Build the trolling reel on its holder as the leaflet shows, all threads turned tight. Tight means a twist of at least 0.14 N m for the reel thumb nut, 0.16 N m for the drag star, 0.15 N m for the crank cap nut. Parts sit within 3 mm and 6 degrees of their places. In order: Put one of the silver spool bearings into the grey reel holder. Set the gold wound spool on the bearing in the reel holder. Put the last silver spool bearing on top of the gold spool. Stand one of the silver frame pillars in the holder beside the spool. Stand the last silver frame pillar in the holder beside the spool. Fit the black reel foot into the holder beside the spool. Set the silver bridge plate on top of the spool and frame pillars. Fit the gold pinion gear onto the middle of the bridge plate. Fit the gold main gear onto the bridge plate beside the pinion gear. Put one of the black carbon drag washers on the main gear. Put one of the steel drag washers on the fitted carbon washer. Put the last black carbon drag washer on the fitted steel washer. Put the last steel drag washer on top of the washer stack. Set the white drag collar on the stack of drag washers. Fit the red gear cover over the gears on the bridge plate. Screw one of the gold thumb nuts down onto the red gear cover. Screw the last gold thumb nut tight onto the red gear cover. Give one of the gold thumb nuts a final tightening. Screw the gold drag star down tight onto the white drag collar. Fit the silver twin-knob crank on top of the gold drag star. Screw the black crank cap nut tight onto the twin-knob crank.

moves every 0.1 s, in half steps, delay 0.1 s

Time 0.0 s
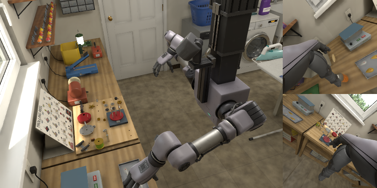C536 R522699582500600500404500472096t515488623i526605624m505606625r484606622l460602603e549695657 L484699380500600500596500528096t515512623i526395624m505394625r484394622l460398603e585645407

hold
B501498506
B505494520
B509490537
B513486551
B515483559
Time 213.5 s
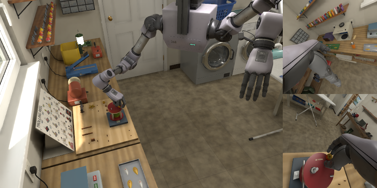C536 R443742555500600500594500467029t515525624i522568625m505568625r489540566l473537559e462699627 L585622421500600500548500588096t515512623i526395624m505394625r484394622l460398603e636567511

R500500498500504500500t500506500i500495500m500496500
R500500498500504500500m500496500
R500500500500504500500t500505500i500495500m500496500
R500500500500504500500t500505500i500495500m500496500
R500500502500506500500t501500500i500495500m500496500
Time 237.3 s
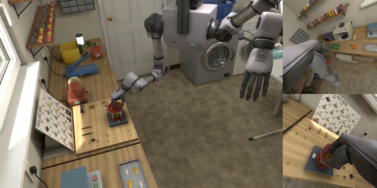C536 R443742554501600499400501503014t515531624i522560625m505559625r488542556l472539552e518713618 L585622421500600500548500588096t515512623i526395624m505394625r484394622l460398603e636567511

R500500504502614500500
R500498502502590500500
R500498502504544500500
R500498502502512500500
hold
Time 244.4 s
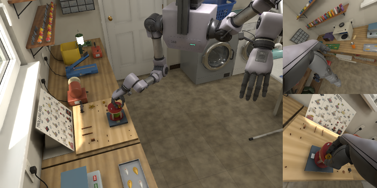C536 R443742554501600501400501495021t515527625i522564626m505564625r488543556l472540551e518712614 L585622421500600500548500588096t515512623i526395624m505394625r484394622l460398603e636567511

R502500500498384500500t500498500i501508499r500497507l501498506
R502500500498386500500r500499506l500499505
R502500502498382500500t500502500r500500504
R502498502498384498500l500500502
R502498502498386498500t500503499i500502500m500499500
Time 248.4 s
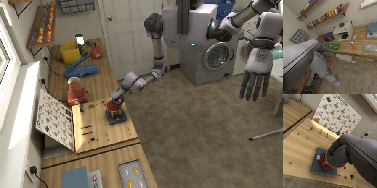C536 R443742554501600499400501501000t515543621i521552624m505552623r488542556l472539551e517713619 L585622421500600500548500588096t515512623i526395624m505394625r484394622l460398603e636567511

R503500506504582500500t501499501i500498500m500498500r500501498l500501498
R505500509504532500500t500494502i500501501m500501501r500501499l500501499
R505504509502508500500i500500501r500499502l500500501
Rt500499501i500499500r500498504l500499503
Rt500507498i500495498m500501501r500498504l500499503
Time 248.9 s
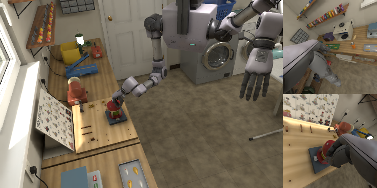C536 R443742554500600499411500546000t516538623i521553625m505547622r488543556l472540551e515712605 L585622421500600500548500588096t515512623i526395624m505394625r484394622l460398603e636567511

R500500502500500500500t501515495i499492497m500497500
Rt502517494i499491497m500496499r500501499l500500499
Rt502515494
Rt502515494i499490496m500496498r500501498
Rt501515493m500495498l500501499
Rt501511495i499493497m500497499r500501498l500501498
R502496502t500502499i500498499m500501501r500501498
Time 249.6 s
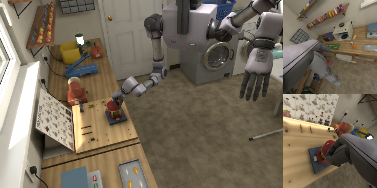C536 R442741554499600499411500547000t515542622i521550625m505546622r488543557l472540552e515712605 L585622421500600500548500588096t515512623i526395624m505394625r484394622l460398603e636567511

R502488502t499497500i500500501m500504502r500500499
R500482500r500499502l500499502
R498480498i500499499r500498504l500499503
R500488498t500503499i500497498m500499500r500498504l500499504
Rt501512496i500494497m500495497r500499502l500499502
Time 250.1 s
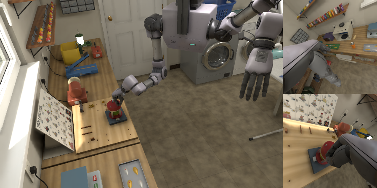C536 R443738554500600499411500546000t514539623i521550626m505550624r488542557l472540552e515711604 L585622421500600500548500588096t515512623i526395624m505394625r484394622l460398603e636567511

Rt502518493i499491496m500492495r500501500l500500499
Rt501509497i500495498m500496498r500501497
R500498500500498500500t500493502i501508501m500509502r500499506l500499505
R500492502500486500500t500490502i501512501m500513502r500499506l500500506
R498488502500470500500t500487502i501514501m500514502r500499506l500499505
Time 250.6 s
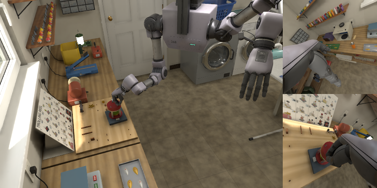C536 R443737554500600499411500545000t514539623i521554625m505553624r489541561l473538556e515711604 L585622421500600500548500588096t515512623i526395624m505394625r484394622l460398603e636567511

R498488504500448500500t500488501i501512501m500512501r500499503l500499503
R499490506500430500500t500490500i501509500m500510500
R499494510500414500500t500494500r500500501
R497496508500408500500
R497496508500402500500t501500501
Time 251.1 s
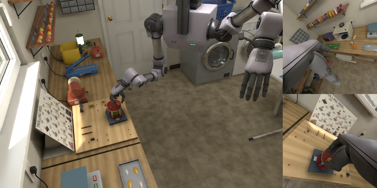C536 R442735556500600500401500485031t514524624i523570626m505570625r489540566l473537560e517713616 L585622421500600500548500588096t515512623i526395624m505394625r484394622l460398603e636567511

R497498508498402500500
R499498508498400500500
R499500508500402500500
R499500508500400498500
R499502508500402496500
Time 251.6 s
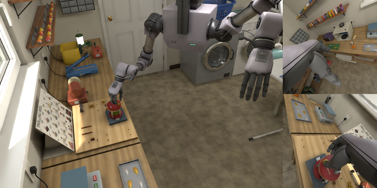C536 R442735558499600501453500412031t515524625i523570626m505570625r489540566l473537560e492707647 L585622421500600500548500588096t515512623i526395624m505394625r484394622l460398603e637567511

R497502510500402498500
R497502508500402498500
R497504508500404496500
R495502507500404498500
R497502506500414498500
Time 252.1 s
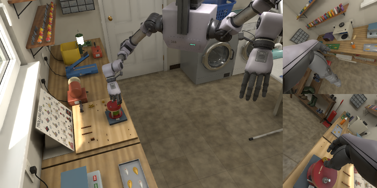C536 R442735560499600501542501409031t515524625i523570626m505570625r489540566l473537560e458685658 L585622421500600500548500588096t515512623i526395624m505394625r484394622l460398603e636567511

R499502506500424498500
R498502504500444498500
R496500502502464498500
R498500502502480500500
hold
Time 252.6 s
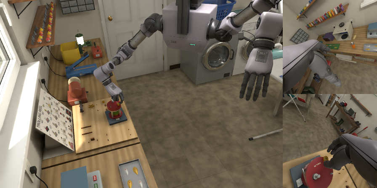C536 R441736561500600499583500444031t515524625i523570626m505570625r489540566l473537560e454689646 L585622421500600500548500588096t515512623i526395624m505394625r484394622l460398603e636567511

hold
hold
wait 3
R500514500
R500528498
R500530498
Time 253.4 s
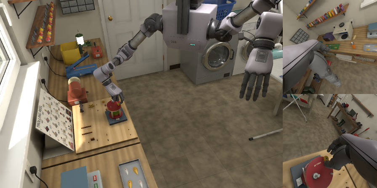C536 R441737561499600500583500445031t515524625i523570626m505570625r489540566l473537560e455690644 L585622421500600500548500588096t515512623i526395624m505394625r484394622l460398603e636567511

R500524498
R500516498
hold
R500500500
hold
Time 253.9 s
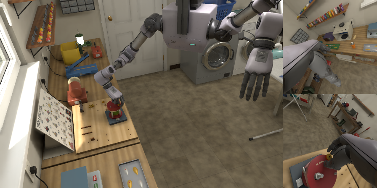C536 R441742561499600500583500445031t515524625i523570626m505570625r489540566l473537560e458693642 L585622421500600500548500588096t515512623i526395624m505394625r484394622l460398603e637567511

Rt500503500i500497500m500498500
R500500500500502500500t500507500i499494500m500495500
R500500500500504500500m500495500
R500500500500506500500t500506500i499494500m500494500
Rt500501500i499494500m500494500
R500502500500504498500t500501499i499494500m500494500
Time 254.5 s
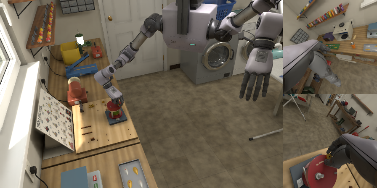C536 R441742561499600500582501442019t515530625i522563626m505563626r489540566l473537560e458693643 L585622421500600500548500588096t515512623i526395624m505394625r484394622l460398603e636567511

R500502500500506498500i500498499m500494499
R500500502500508500500t500505499i500497499m500499499
R500500500500518500500t501513497i499494498m500497498r500500499l500500498
R498502500500552500500t502520494i499490497m500493496r500500497
R500500500500576500500t503524492i499487496m500489496l500500497
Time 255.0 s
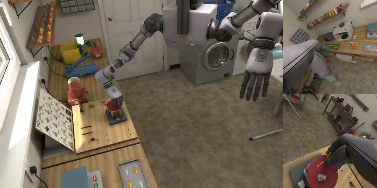C536 R441742561500600500573500431015t515530625i522560626m505560625r489540565l473537559e458692645 L585622421500600500548500588096t515512623i526395624m505394625r484394622l460398603e637567511

R500500500498554500500r500500497
R500500500498520500500i499487495m500490495r500500497l500500498
Rm500490495l500500498
R500500500r500500497l500500498
R500500500500508502500
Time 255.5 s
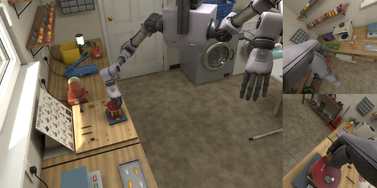C536 R441742561500600500547500412013t514531624i522560625m505560625r489540561l473537555e459688655 L585622421500600500548500588096t515512623i526395624m505394625r484394622l460398603e637567511

R500500500502542502500r500501497l500501498
R500500500502580500500
R500500498500598500500
R498500500498596500500t505522492r500501499l500501498
R500500500498560502500
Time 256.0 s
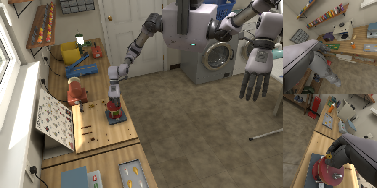C536 R441742561501600501490501400013t514531624i522560625m505560625r488541557l473538553e470693659 L585622421500600500548500588096t515512623i526395624m505394625r484394622l460398603e637567511

R500500500500522502500
Rr500501499l500501499
hold
R500500500500506500500
R500500500500542500500
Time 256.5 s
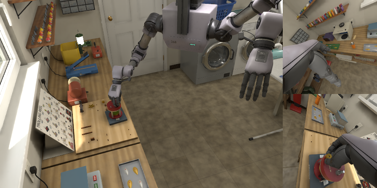C536 R441742561500600500472500404013t515532624i522560626m505559625r488543556l472540551e480699658 L585622421500600500548500588096t515512623i526395624m505394625r484394622l460398603e637567511

R498500498500580500500
R500500498500598502500
R500500500502594502500
R500500500502558500500
hold
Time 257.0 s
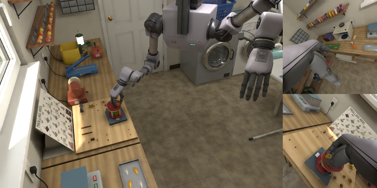C536 R441742560501600500416500446013t515532624i522560625m505559625r488543556l472540551e505710642 L585622421500600500548500588096t515512623i526395624m505394625r484394622l460398603e637567511

R500500500500504502500
hold
hold
R498500500502542500500
R498500500502586498500
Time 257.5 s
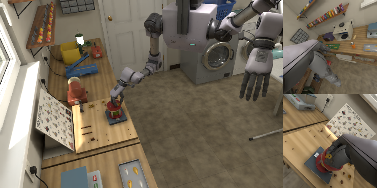C536 R441742561500600500412500453013t516531624i522560625m505559625r488543556l472540551e508711638 L585622421500600500548500588096t515512623i526395624m505394625r484394622l460398603e636567511

R500500500500602500500t501522492m500492496
R498500500500594502500
R500500500502560502500
R500500500502520500500
hold
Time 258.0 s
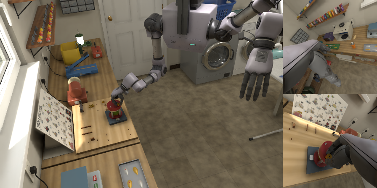C536 R441742560500600500403500524013t514532624i522560625m505560625r488543556l472540551e515713617 L585622421500600500548500588096t515512623i526395624m505394625r484394622l460398603e636567511

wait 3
R500500502
hold
Rt505522493
hold
hold
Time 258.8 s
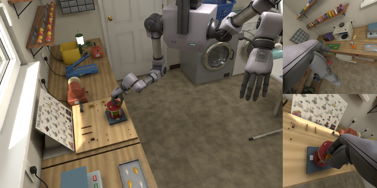C536 R441742560500600500403500524013t515531624i522560625m505559625r488543556l472540551e515713616 L585622421500600500548500588096t515512623i526395624m505394625r484394622l460398603e636567511

R500500502500534500500
R498500502500568500500
R500500502500580500500
R500500502502574500500
R500500502502546500500
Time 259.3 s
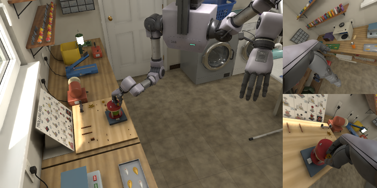C536 R441742561500600499424500565013t515531625i522560625m505559625r488543556l472540551e511712608 L585622421500600500548500588096t515512623i526395624m505394625r484394622l460398603e637567511

hold
hold
hold
R498500500500496500500t502512497i499493498m500496499
R498500500500492500500t500499500i500499500m500499500
R500500500500482500500i500501500m500501500
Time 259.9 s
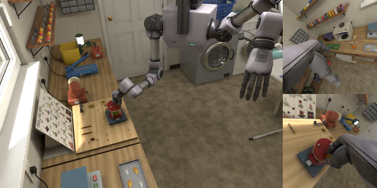C536 R441742561500600500433500574014t515531625i522560625m505559625r488543556l472540551e508712604 L585622421500600500548500588096t515512623i526395624m505394625r484394622l460398603e636567511

R500500500500470500500
R502502500500440498500t500500499i500501500m500501500
R502502498500412498500i500501500m500501500
R502502500500400500500t500496500i501505500m500505500
R502502500498396500500t500494500i501509500m500508500r500498505l500499504
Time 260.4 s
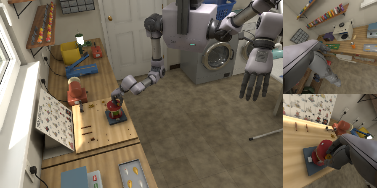C536 R441742561501600500408501538018t515528624i522562626m505561625r488543556l472540551e514713613 L585622421500600500548500588096t515512623i526395624m505394625r484394622l460398603e636567511

R502502500498394500500t500496500i501509499r500497506
R502500500498396500500t500499500i501508500m500503500r500498507l500499504
R502500500498398500500t500501500r500499505l500499504
R502500500498396500500i500502500r500500504l500499504
R502500502498394498500i500499500l500499503
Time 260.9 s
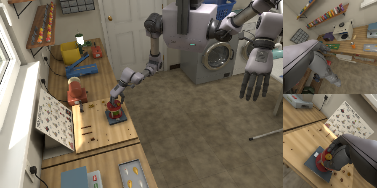C536 R441742561500600501416500446032t515524624i523573625m505569625r489540564l473539556e507711639 L585622421500600500548500588096t515512623i526395624m505394625r484394622l460398603e636567511

R502500502500394498500i500497500
R502500502500394498500t500503499i500501500m500499500
R500500502498394498500t501513497i500496499m500494498r500500498l500500499
R498500504500398496500t501522494i499492499m500490497r500500497l500500497
R498498502500406496500t501521493i499490498m500491496r500500497
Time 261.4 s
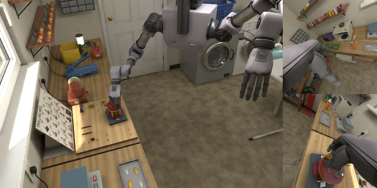C536 R442743561498600501500501400025t516529623i523571625m505566624r489540565l473538559e471694660 L585622421500600500548500588096t515512623i526395624m505394625r484394622l460398603e636567511

R500496498498438496500t499489502i500501501m500505502r500500502l500500502
R502496496498476498500t498486502m500506502
Rt498486502i500505501m500507502
Rt499496501i500502501m500502501
Rt500504500i500499500m500497500
